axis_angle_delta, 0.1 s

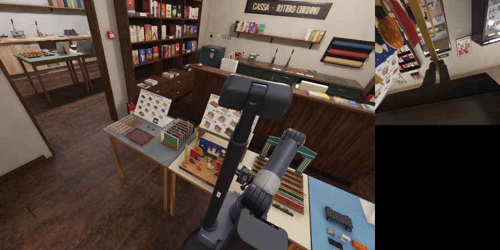R 289 169 192, 4 99 14, -100 4 0, 11. Base. Camera -453 137 972, 73 36 -58, 49 -87 9

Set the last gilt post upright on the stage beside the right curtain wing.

position: 0.0 0.0 -0.5; gripper: 0.0
base: 0.0 0.0 0.0
